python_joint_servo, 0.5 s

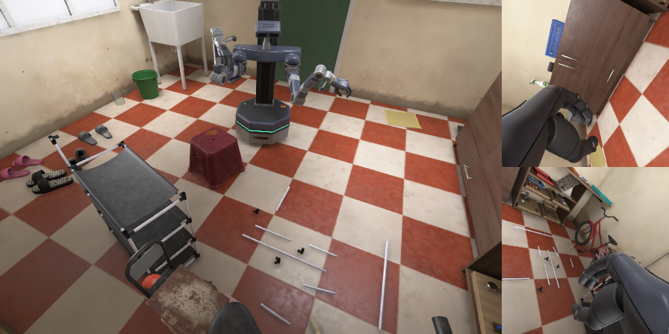R joints 20 99 -6 72 50 -115 -4, 539 -197 808, 26 14 -96, 82 48 29, 32, tips 15 23 124, 23 70 126, 6 70 125, -10 40 66, -21 39 59. L joints 12 75 14 71 -70 -96 -5, 484 547 657, -36 45 -82, -45 -85 -28, 28, tips 15 -25 124, 24 -68 125, 6 -68 125, -10 -40 66, -22 -39 59. Torso joints 26. Base. Camera 2074 97 1392, -74 -7 -67, -11 99 1
right.servo_j([0.352, 1.734, -0.107, 1.248, 0.869, -2.011, -0.072])
right.gripper.move(0.032)
right.move_thumb(0.015, 0.023, 0.124)
right.move_index(0.023, 0.070, 0.126)
right.move_middle(0.006, 0.070, 0.125)
right.move_ring(-0.010, 0.040, 0.066)
right.move_little(-0.021, 0.039, 0.059)
left.servo_j([0.205, 1.316, 0.238, 1.232, -1.227, -1.680, -0.084])
left.gripper.move(0.028)
left.move_thumb(0.015, -0.025, 0.124)
left.move_index(0.024, -0.068, 0.125)
left.move_middle(0.006, -0.068, 0.125)
left.move_ring(-0.010, -0.040, 0.066)
left.move_little(-0.022, -0.039, 0.059)
torso.move(0.026)
base.move(0.000, 0.000, 0.000)

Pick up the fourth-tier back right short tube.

right.move_thumb(0.015, 0.024, 0.124)
right.move_index(0.023, 0.071, 0.125)
right.move_middle(0.006, 0.071, 0.125)
left.servo_j([0.204, 1.316, 0.237, 1.233, -1.228, -1.680, -0.084])
left.move_index(0.024, -0.069, 0.125)
left.move_ring(-0.010, -0.040, 0.067)
left.move_little(-0.021, -0.039, 0.059)
base.move(-0.004, 0.111, 0.021)
